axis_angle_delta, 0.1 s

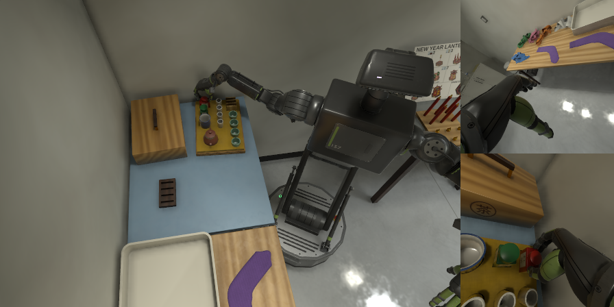R -139 -720 89, 0 -1 -100, 8 -100 1, 41, tips 15 19 124, 24 74 125, 6 75 125, -10 42 58, -22 41 53. L 433 338 344, 0 1 -100, -96 29 1, 96, tips 15 12 123, 21 -106 124, 4 -106 125, -13 -107 122, -28 -104 102. Base. Camera 800 -146 1236, -50 -22 -84, -41 91 0

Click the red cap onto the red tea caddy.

right position: 0.1 -0.1 1.4; rotation: -0.99 0.03 0.12 0.2; gripper: 4.6; thumb: 0.1 -0.5 0.0; index: 0.0 0.2 0.0; middle: 0.1 0.2 0.0; ring: 0.0 -0.1 0.5; little: 0.1 -0.1 0.5
left position: 0.0 0.0 0.0
base: 0.0 0.0 0.0
